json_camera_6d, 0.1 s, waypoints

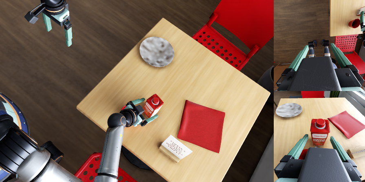R 50 75 1163, 53 -16 83, 60 76 -24, 80. L -265 -191 925, -16 42 89, 79 60 -14, 80. Camera 1145, 17 -42 -89
{"right": {"position": [0.050, 0.075, 1.163], "rotation": [0.592, -0.628, -0.505, 0.604, 0.761, -0.238], "gripper": 0.080}, "left": {"position": [-0.265, -0.191, 0.925], "rotation": [0.591, -0.683, 0.429, 0.790, 0.598, -0.135], "gripper": 0.080}}

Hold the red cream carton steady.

{"right": {"position": [0.070, 0.069, 1.193], "rotation": [0.589, -0.632, -0.504, 0.611, 0.756, -0.235], "gripper": 0.080}, "left": {"position": [-0.266, -0.191, 0.925], "rotation": [0.591, -0.683, 0.430, 0.790, 0.598, -0.135], "gripper": 0.080}}
